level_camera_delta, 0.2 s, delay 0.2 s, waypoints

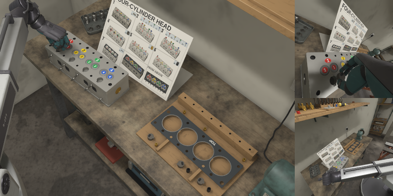R -371 1133 1080, 0 100 -10, 100 -1 -8, 17, tips 15 31 122, 24 63 123, 7 63 122, -8 29 64, -17 31 57. Base. Camera 1274, 0 81 58, 100 0 0

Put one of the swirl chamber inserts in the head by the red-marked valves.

R491505509500500500486t502516495i499492498m500492497r500501499l501500501 B500500500
